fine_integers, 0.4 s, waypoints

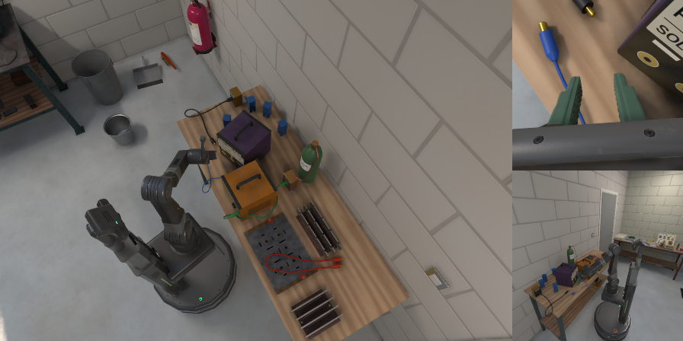R 439 225 86, 43 29 -85, 73 -67 15, 33. Base. Camera 32 -669 1793, 28 35 -90, 75 -66 -2
43887,22451,8562,-26751,-12469,-8183,3336,0,0,0

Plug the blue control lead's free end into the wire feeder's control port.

43099,29847,6412,-22967,-13598,-8242,3336,7,3,0
